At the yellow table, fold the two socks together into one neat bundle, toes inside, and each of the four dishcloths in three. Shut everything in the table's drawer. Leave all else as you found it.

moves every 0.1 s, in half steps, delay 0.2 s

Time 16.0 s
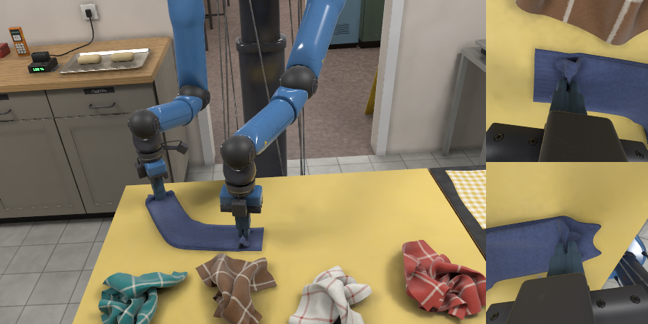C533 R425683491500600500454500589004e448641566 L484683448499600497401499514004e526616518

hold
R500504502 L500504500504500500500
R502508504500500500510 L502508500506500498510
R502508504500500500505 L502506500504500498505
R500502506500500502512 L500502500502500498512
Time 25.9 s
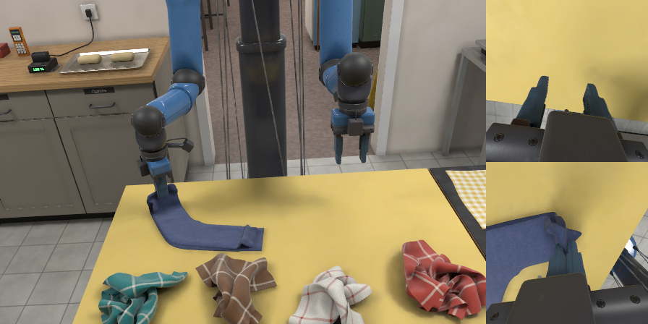C533 R431674481494599513455486588005e447624550 L554652475500600491400500502050e558625553

R516504470520500510500
R516508470520500512500
R514510472520500510500
R514512474518500510500
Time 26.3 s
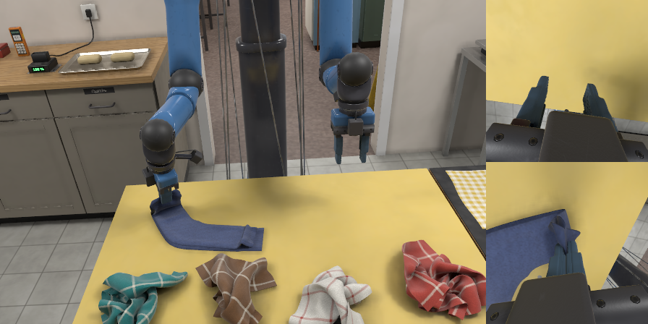C533 R434674474486595528457468584005e448618536 L554652475500600491400500502050e558625553

R512518478518500510500
R510524480516500508500
R508520484512500506500
R506514492508498504500
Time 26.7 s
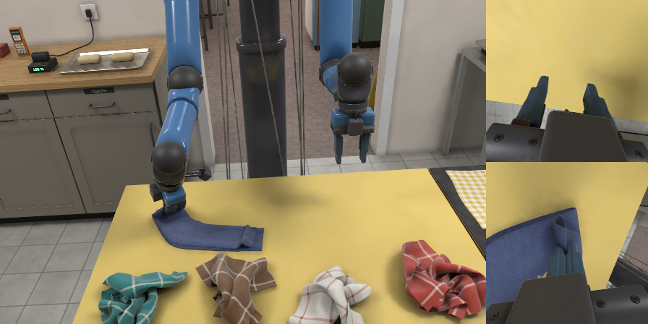C533 R437678469479588542460453578005e450610521 L554652475500600491400500502050e558625553

R502508498504498502500
R500502500
hold
hold
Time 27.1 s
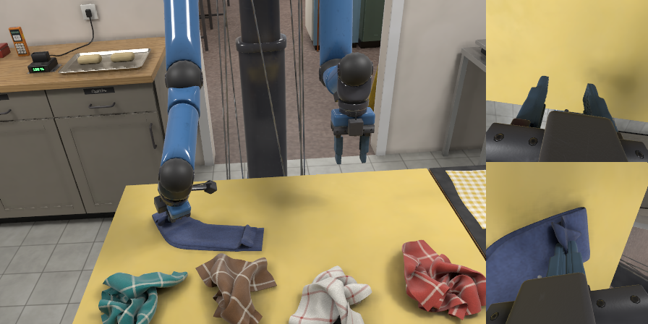C533 R438681467476585547461447575005e451606516 L554652475500600491400500502050e558625553

hold
hold
hold
hold
hold
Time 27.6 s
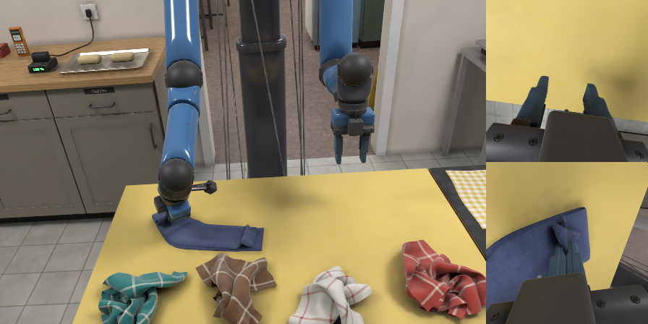C533 R438681467476585547461448575005e451606516 L554652475500600491400500502050e558625553

R500500500500500500509
R502500500500500500510
R502498498500500500507
R502498494498500500514
R504498492
R506498492498500498510
R506498490496500498500
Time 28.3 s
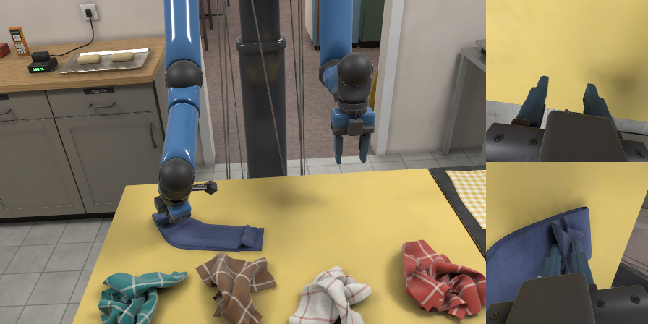C533 R438681466476586546461448576014e451606515 L554652475500600491400500502050e558625553

R506500488494500498500
R510500482492500496500
R512498476490500494505
R514496474486500492500
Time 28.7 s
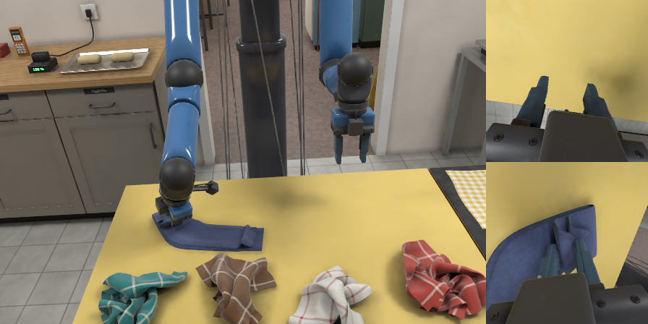C533 R440681464478587543460452578025e451605515 L554652475500600491400500502050e558625553

R512496476482500490505
R508490486478500488500
R504478494476500488506
R500468500474502486500
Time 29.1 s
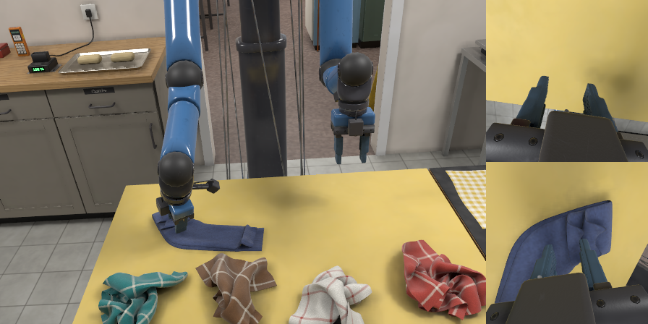C533 R443679458485594530456466584035e451608519 L554652475500600491400500502050e558625553

R498464504474500486504
R492474514478500488500
R486488526482500490504
R478496542484500492500
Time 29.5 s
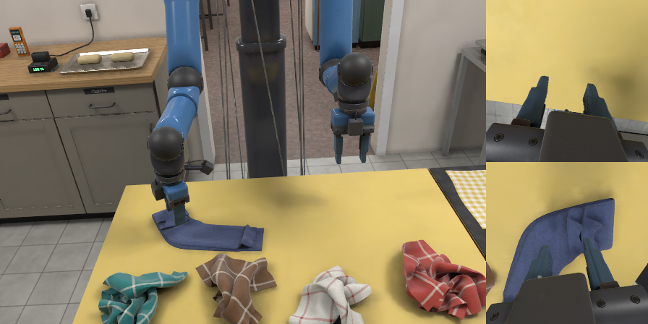C533 R443673458493599513454485588045e449615529 L554652475500600491400500502050e558625553

R472498552486500492500
R476498548490500494500
R482498536
R490500520498500500500
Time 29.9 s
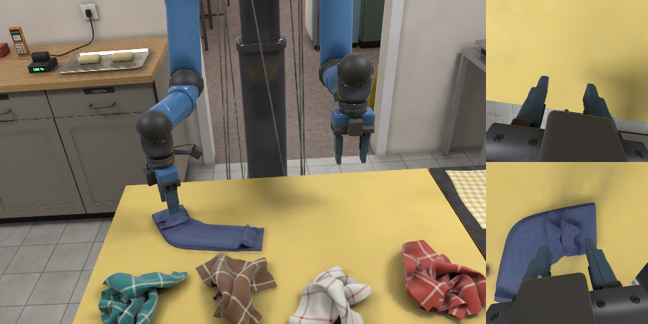C533 R438672467500600501454499589049e447622544 L554652475500600491400500502050e558625553

hold
hold
hold
R498504506502500500493
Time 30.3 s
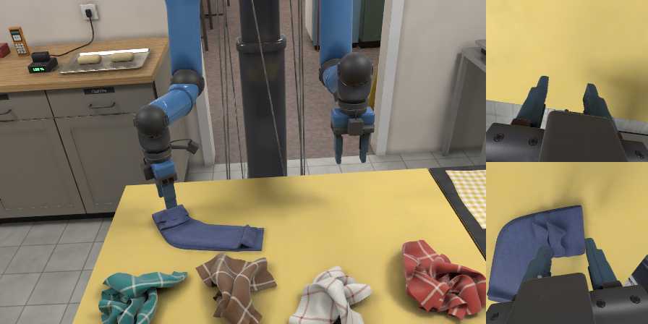C533 R436672471500600499454501589049e447623550 L554652475500600491400500502050e558625553

R494510514500500500478
R490516518
R490518518500500500466
R492520514
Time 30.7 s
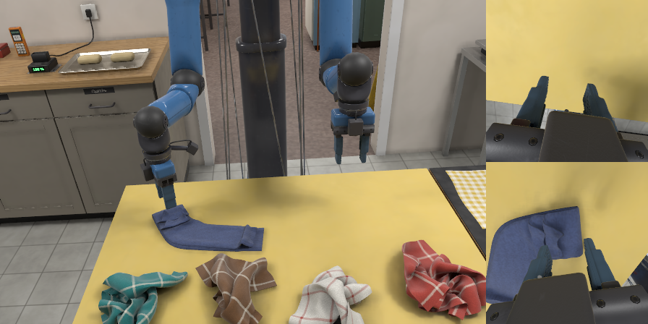C533 R435674474500600500454500589032e447624552 L554652475500600491400500502050e558625553

R496522510500500500490
R498524506
R500524502
R502524498
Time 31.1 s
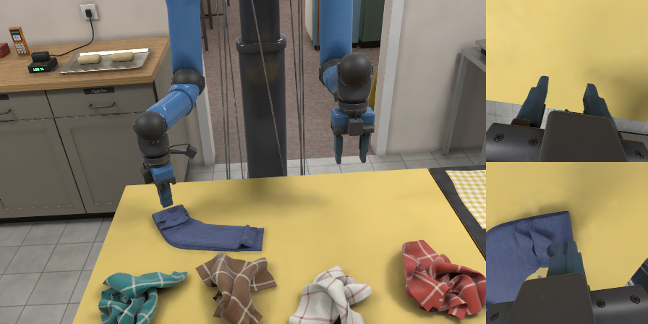C533 R433678476500600500454500589005e447625554 L554652475500600491400500502050e558625553

R504524492
R504514488
R506504486
R510500482
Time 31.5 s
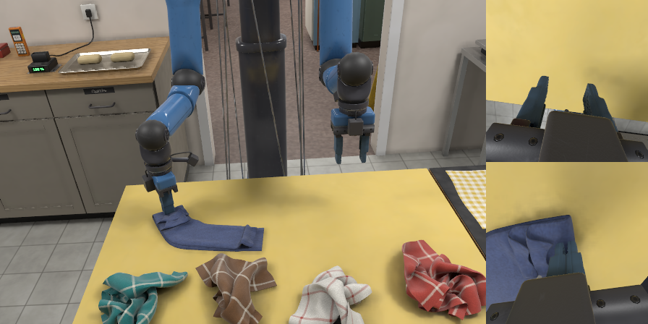C533 R434684474500600500454500589005e447624553 L554652475500600491400500502050e558625553

R514500478
R514500474
R514500472
R514500472
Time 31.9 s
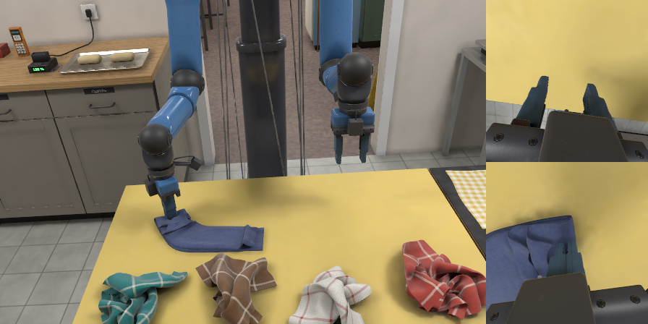C533 R436684470500600500454500589005e447624550 L554652475500600491400500502050e558625553

R514498474
R514498476
R514500476
R512500474
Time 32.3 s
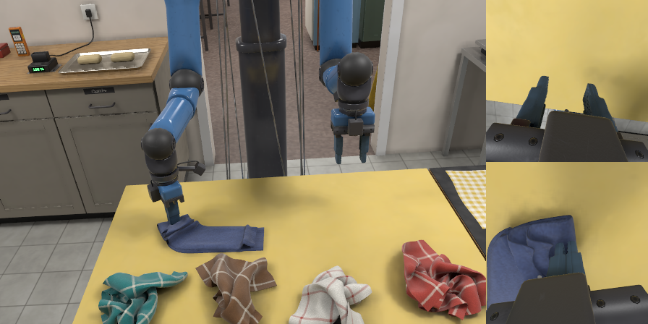C533 R439684464500600500454500589005e447622545 L554652475500600491400500502050e558625553

R512500474
R514500476
R514498476
R512498476
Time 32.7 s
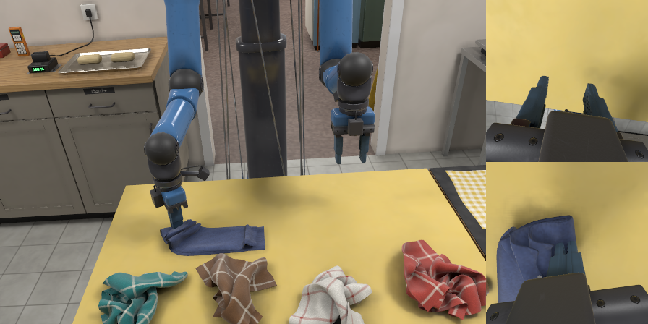C533 R443684458500600500454500589005e448619538 L554652475500600491400500502050e558625553

R512500478
R510498480
R510494482
R508482484
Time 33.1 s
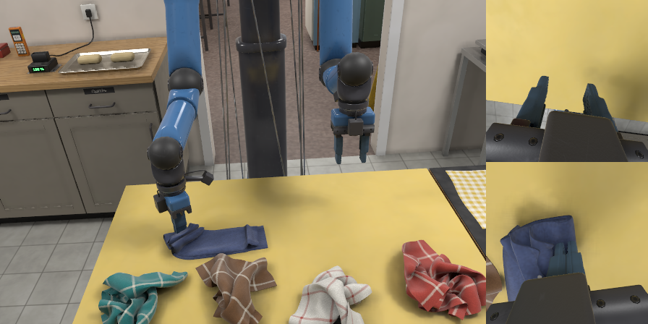C533 R445684453500600500454500589005e449618534 L554652475500600491400500502050e558625553

R506468486500500500509
R502468496
R498472506500500500524
R488478524
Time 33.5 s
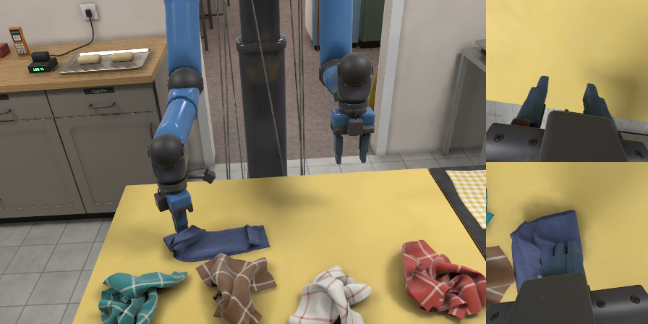C533 R446679450500600500454500589005e449616530 L554652475500600491400500502050e558625553

R478482540500500500537
R470486558
R464488568500500500514
R468494562
